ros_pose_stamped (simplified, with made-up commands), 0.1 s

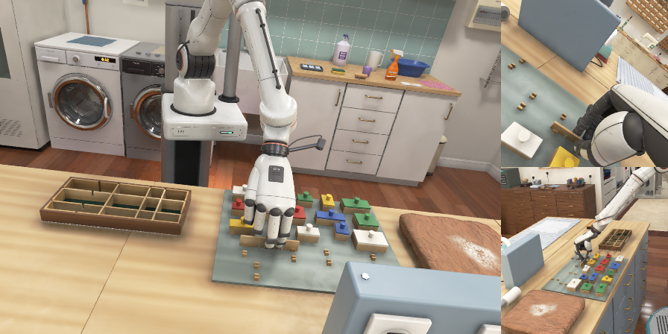R 714 129 42, 0 0 -100, 97 -25 0, 3, tips 21 54 177, 34 78 179, 9 79 178, -14 57 94, -30 56 84. Base. Camera 1316 -140 579, -84 26 -48, 23 96 12
pose: {position: {x: 0.7142, y: 0.1290, z: 0.0422}, orientation: {x: -0.790, y: -0.613, z: 0.000, w: 0.000}}
gripper: {position: 0.0029}
thumb: {thumb_x: 0.0210, thumb_y: 0.0541, thumb_z: 0.1769}
index: {index_x: 0.0342, index_y: 0.0777, index_z: 0.1788}
middle: {middle_x: 0.0088, middle_y: 0.0789, middle_z: 0.1778}
ring: {ring_x: -0.0139, ring_y: 0.0571, ring_z: 0.0935}
little: {little_x: -0.0300, little_y: 0.0555, little_z: 0.0844}
base: {forward: 0.0000, left: 0.0000, turn_left: 0.000}

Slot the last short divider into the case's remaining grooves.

pose: {position: {x: 0.7144, y: 0.1287, z: 0.0471}, orientation: {x: -0.790, y: -0.613, z: 0.000, w: 0.000}}
gripper: {position: 0.0001}
thumb: {thumb_x: 0.0210, thumb_y: 0.0565, thumb_z: 0.1764}
index: {index_x: 0.0337, index_y: 0.0747, index_z: 0.1777}
middle: {middle_x: 0.0088, middle_y: 0.0738, middle_z: 0.1779}
ring: {ring_x: -0.0139, ring_y: 0.0570, ring_z: 0.0935}
little: {little_x: -0.0296, little_y: 0.0556, little_z: 0.0845}
base: {forward: -0.0002, left: -0.0001, turn_left: 0.000}
